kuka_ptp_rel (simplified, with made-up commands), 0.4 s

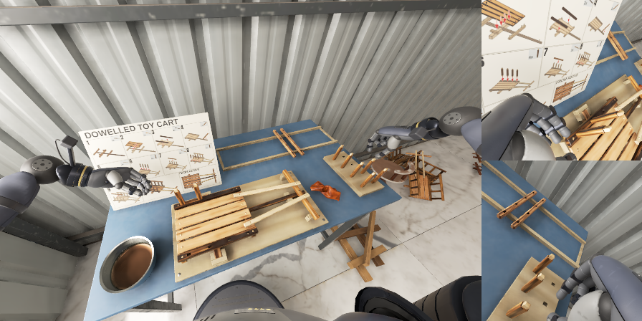R joints 78 86 -80 80 104 -53 -24, 515 -568 156, 0 1 -100, 98 22 0, 9, tips 15 30 124, 15 64 125, 6 44 74, -10 40 66, -21 39 59. L joints 28 69 -30 98 121 -71 28, 442 262 153, -49 -77 -41, -84 29 47, 20, tips 15 -29 124, 21 -64 126, 4 -64 125, -12 -65 122, -28 -67 110. Torso joints 666. Base. Camera 130 -9 578, 68 -8 -73, -11 -99 0

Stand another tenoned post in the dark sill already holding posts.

R: PTP_REL {A1 6.37, A2 -1.72, A3 -8.50, A4 -7.10, A5 5.11, A6 0.38, A7 -7.11}
R: GRIP(9.6)
L: PTP_REL {A1 -0.14, A2 -0.05, A3 0.10, A4 -0.03, A5 -0.04, A6 -0.01, A7 -0.06}
L: GRIP(20.1)
